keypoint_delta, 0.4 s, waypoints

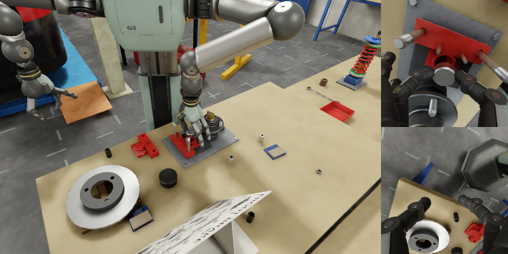R -510 515 647, -1 100 0, 42 0 91, 41, tips 0 -30 145, 23 102 129, 0 29 146, -23 103 129. L 7 626 663, 0 100 1, -76 -1 64, 28, tips 0 23 144, 23 -79 145, 0 -22 146, -23 -77 145. Base. Camera 707, 1 67 74, 100 -1 0

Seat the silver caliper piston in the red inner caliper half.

R500500500501500505498500497t500500500i500500500m500500500r500499500 L499503500512501491490500510t500470485m500543474r500499500 B500500500
